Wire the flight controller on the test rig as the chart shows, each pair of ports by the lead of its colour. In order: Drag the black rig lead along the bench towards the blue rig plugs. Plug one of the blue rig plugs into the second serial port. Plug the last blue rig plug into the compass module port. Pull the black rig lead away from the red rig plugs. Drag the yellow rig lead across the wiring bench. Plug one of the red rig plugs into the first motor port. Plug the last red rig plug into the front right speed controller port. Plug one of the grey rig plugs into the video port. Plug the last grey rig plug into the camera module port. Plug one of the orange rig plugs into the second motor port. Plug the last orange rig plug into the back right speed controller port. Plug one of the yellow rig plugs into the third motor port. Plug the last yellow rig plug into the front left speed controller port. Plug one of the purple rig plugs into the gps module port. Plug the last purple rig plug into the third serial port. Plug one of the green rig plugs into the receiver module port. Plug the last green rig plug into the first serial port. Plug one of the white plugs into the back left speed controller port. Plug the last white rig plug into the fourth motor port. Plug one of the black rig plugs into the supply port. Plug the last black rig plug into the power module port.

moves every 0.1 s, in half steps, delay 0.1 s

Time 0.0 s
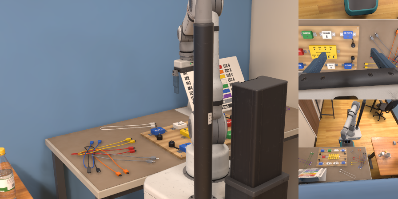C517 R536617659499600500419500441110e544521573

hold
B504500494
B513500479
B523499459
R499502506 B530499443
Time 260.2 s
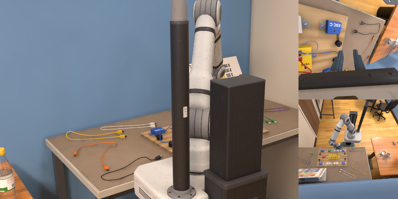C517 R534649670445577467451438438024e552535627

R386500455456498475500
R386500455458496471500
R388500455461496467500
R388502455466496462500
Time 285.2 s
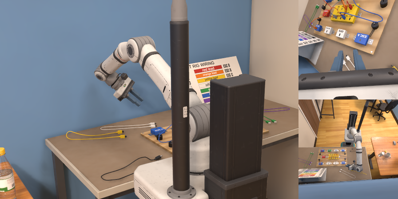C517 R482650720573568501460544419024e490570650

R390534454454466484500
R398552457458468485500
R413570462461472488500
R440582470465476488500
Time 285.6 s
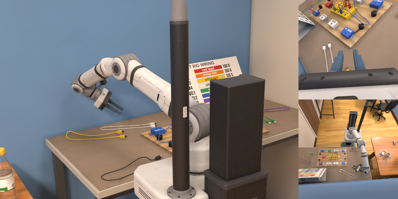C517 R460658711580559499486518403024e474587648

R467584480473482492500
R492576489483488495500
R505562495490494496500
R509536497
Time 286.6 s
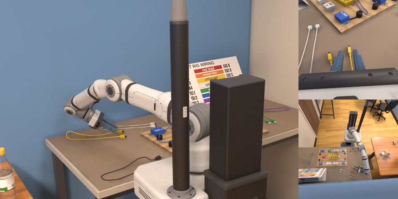C517 R455678707584554499498500400024e466608648

hold
hold
R500498500
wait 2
R517514497500498502500
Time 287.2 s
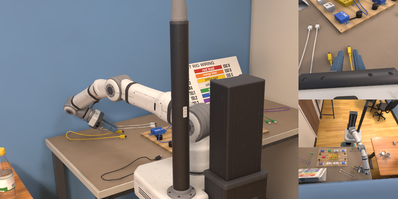C517 R455678707584554499498500400024e466608648

R531528495
R535532496
R527532498
R518526501
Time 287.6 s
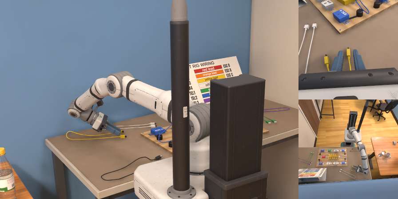C517 R460682706584555499499500400024e468604648

R510518502498500500500
R504508501
hold
hold
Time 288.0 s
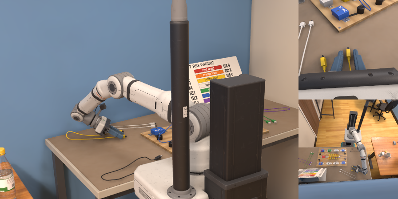C517 R462686706584555499499499400024e468606649

R500500500500500500476
hold
hold
hold
R500500498
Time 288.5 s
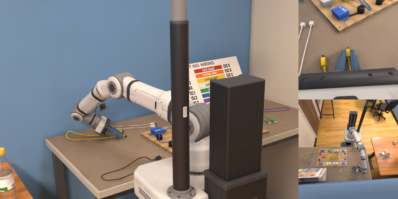C517 R462686707584555499499500400009e468606649

hold
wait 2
R502470498500500502500
R506436499499502504500
R516406499502508514500
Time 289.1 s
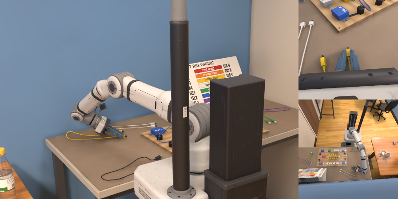C517 R462685706584555499499499400008e469604649

R529400499500516522500
R545398499501522531500
R561404500502524535500
R579418499506526539500
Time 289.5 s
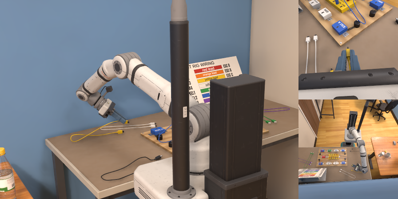C517 R468665706574566492490499401008e477582648

R593436499507526542500
R606456499511528542500
R610472498513530543500
R612484498515530543500
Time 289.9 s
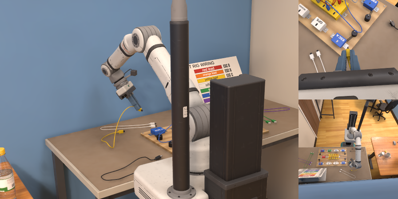C517 R486651706550585485471500404008e498556644

R614492498517530543500
R614496498522530542500
R614498498524530540500
R614500498526530541500
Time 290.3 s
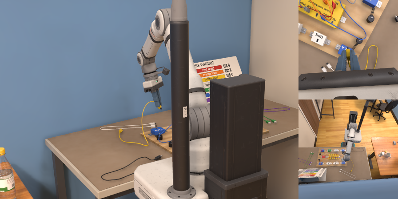C517 R509649706518598489451499413008e521541636

R615504501528530539500
R613506500529530535500
R609508500529528531500
R601512500528526527500
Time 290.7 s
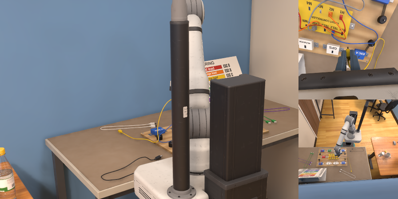C517 R533649706490599508433499426008e538533627

R593518501527522523500
R579526501523518520500
R565534500520516515500
R550542502516514513500
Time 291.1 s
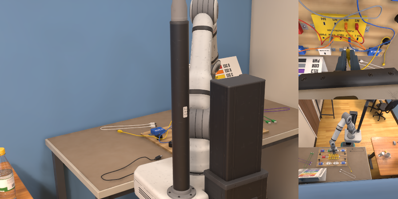C517 R553653706476593529422500438008e550533624

R538548502516512511500
R526554502515510510500
R518554503513508508500
R510554502509506506500
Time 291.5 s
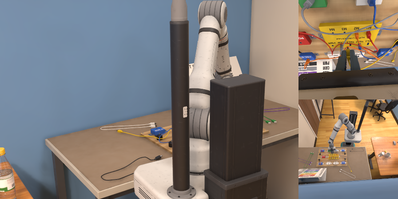C517 R562663706472586542416499445008e558537629

R506548501506504503500
R502530500
hold
R498500500
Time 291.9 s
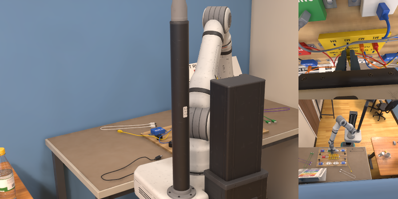C517 R564673706471584546415499448008e562542635

hold
R500500500502500500500
R503504494504500503500
R504506490505502505500
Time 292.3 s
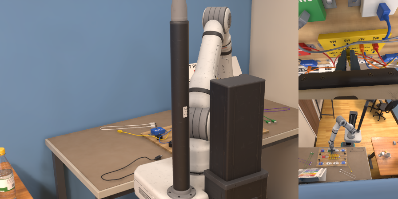C517 R564673706471584546415500448008e562542635

R503510494
R502510498
R502510500
R502506500
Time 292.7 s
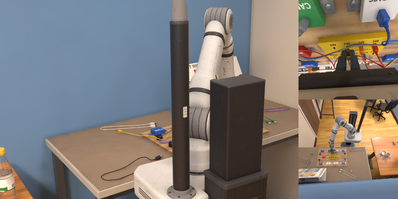C517 R564675705470582549414499448008e564543636

R500506500
hold
R500508500500500500500
hold
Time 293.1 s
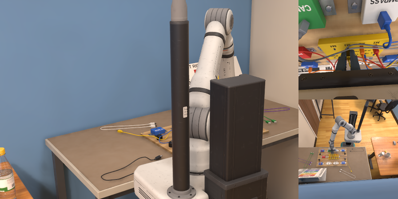C517 R564675705470582549414499448008e564544637

hold
R500510500
R500516500496500499500
R500524500
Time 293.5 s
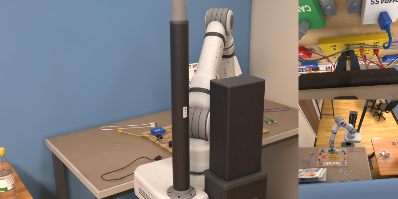C517 R564675704469581550414499448008e564544637

R500530500
R498532500
R498530500
R498522500
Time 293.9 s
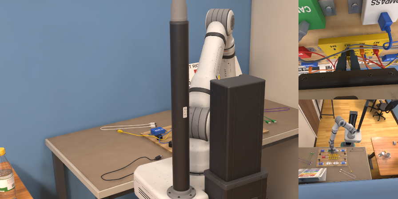C517 R564675704468580551414499448008e565545637

R498512500
R498510500
hold
hold
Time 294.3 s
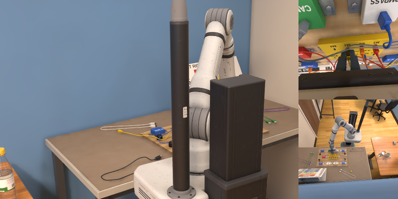C517 R564675705469582549414499448008e564544637

R498502500494500497500
R498496500492500497500
R497496504
R497496506
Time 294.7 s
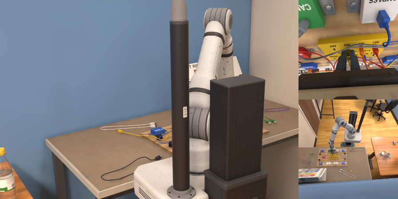C517 R564675705470584546414498448008e563543636

hold
R498502502
R500504500
R500504500
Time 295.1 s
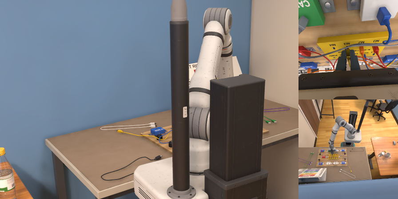C517 R564675705470584546414498448008e563543636

R500506500
R498508498
R498508498
R498510500498500500500
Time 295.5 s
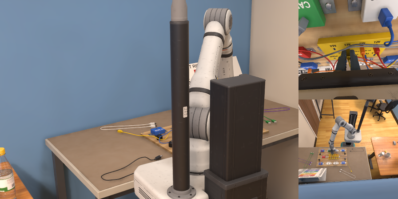C517 R564676705471583547414499449008e563544637

hold
hold
R498512500
R498516500500498502500
R498524500
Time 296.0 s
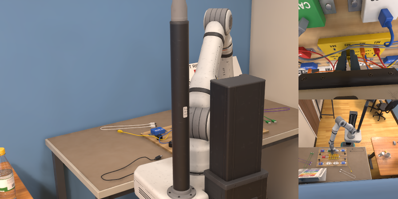C517 R564676705471583547414499449008e563544637

R498528500498500500500
hold
hold
R498510500
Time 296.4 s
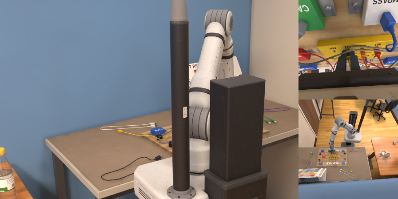C517 R564677705470583548414499448009e564545638

R498500500
R498498500
hold
hold
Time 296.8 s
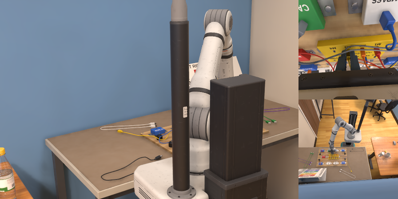C517 R564677705471584546414499449008e563545638

R498498500500500502514
hold
hold
hold
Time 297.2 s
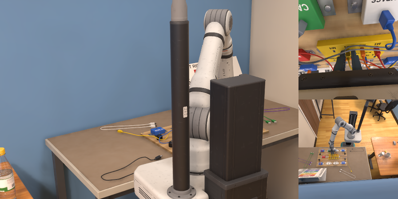C517 R564677705470584546414498449018e563545638

hold
hold
hold
R503470494500502502500
R504442488499506504500
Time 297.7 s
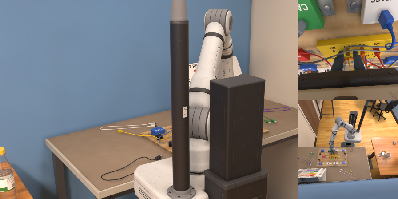C517 R564677705470584546414498449022e564545638

R498420486496514512500
R488418488491524521500
R468422495487532528500
R447432502487538532500
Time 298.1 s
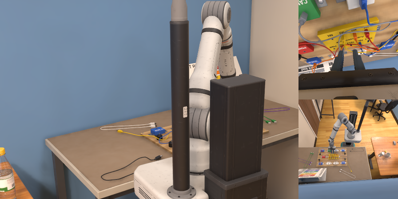C517 R563661703468582547409487460022e560537628

R428448509484542536500
R415464514481544540500
R408476516479544541500
R408484516479544541500
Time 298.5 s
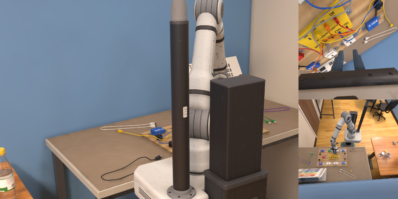C517 R547651705461578549409460492022e552532621

R411492514477546543500
R415496514475544543500
R417496515475544543500
R419496515475542543500
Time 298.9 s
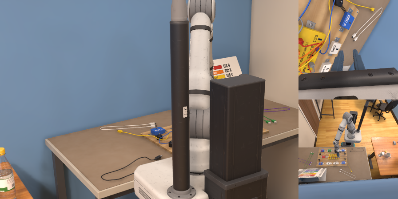C517 R529649708455574550427437528022e546531622

R419498513473542542500
R419500513473542542500
R419500513471542542500
R419500513471540542500
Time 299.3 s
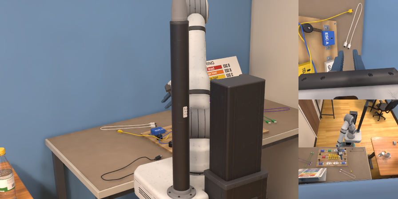C517 R512649711449569551462428558022e540532625

R419502515471538542500
R417504515469538544500
R415508514467538543500
R415512514467538541500
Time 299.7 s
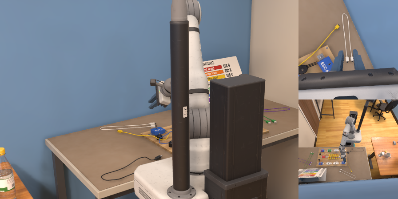C517 R495650715443564552502438579022e534535629

R413522514467536541500
R415534514467536543500
R421552513465534543500
R429568515465534541500
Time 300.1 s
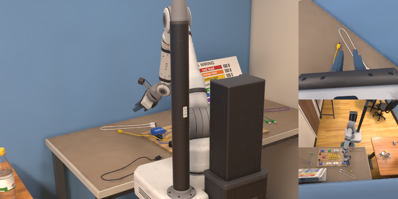C517 R477656718439559553540465585022e525540636

R441578517468530535500
R453582517473526530500
R467574515482516521500
R478560511490510513500
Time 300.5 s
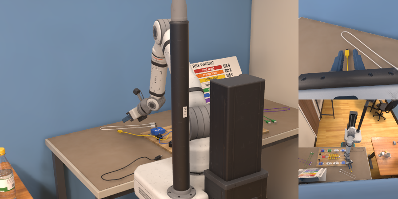C517 R465672721436555553562496579022e516553649

R489534506
R496512501
hold
hold
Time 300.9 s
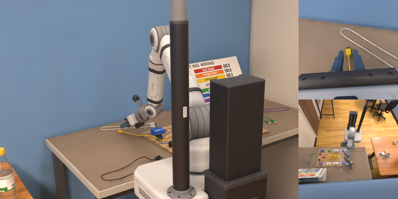C517 R463678722436555554564500577022e512560654

R491510507500498500500
R481522515
R479530519
R481530517500500502500
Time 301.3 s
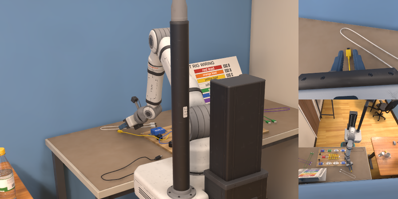C517 R460681724435555553563500577022e511563655

R488524510
R493518505
hold
hold
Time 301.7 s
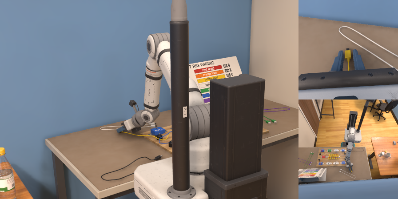C517 R458686726435554553563500577022e509568658

hold
R500500500500500500478
hold
hold
hold
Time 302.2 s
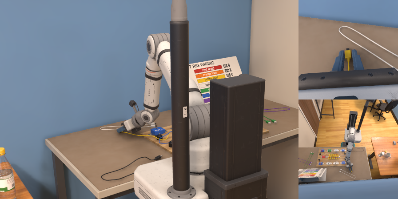C517 R458686726435554553563500577015e509568659

hold
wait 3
R503470496502498498500
R505440495505492495500
R510418491516480486500
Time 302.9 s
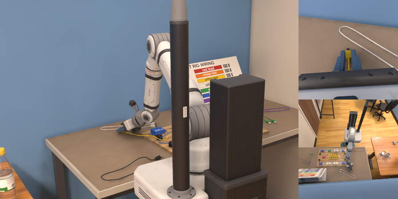C517 R458685726435554553563500578014e509567658

R514416488528466478500
R521420485533460473500
R526428480535456473500
R530438475537456474500
